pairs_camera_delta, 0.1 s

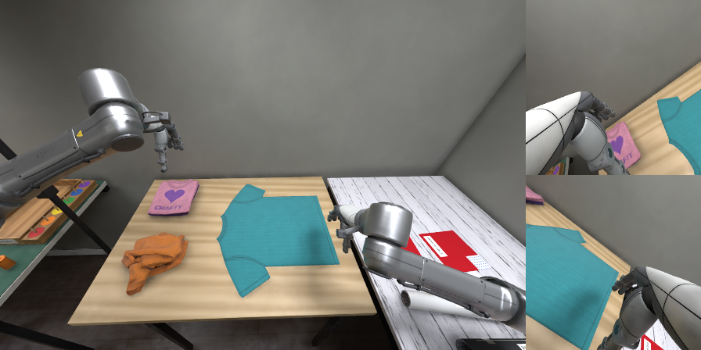R 241 186 611, 0 76 65, -3 -65 76, 97, tips 10 -4 134, 25 108 136, 6 110 135, -11 110 131. L -269 -58 566, 0 76 65, 3 64 -76, 95, tips 10 4 135, 25 -105 137, 6 -110 136, -11 -110 131. Base. Camera 675, 0 -76 -65

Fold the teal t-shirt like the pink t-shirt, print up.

R: position x=-1 y=+2 z=+2 grip=-2 thumb thumb_x=+0 thumb_y=+0 thumb_z=-1 index index_x=+0 index_y=-2 index_z=+0 middle middle_x=+0 middle_y=-4 middle_z=+0 ring ring_x=+0 ring_y=-4 ring_z=+0 | L: position x=+10 y=+18 z=+11 grip=+1 thumb thumb_x=+0 thumb_y=+0 thumb_z=-1 index index_x=+0 index_y=-2 index_z=-2 middle middle_x=+0 middle_y=+3 middle_z=-1 ring ring_x=+0 ring_y=+3 ring_z=+0 | base forward=+0 left=+0 turn_left=+0.0
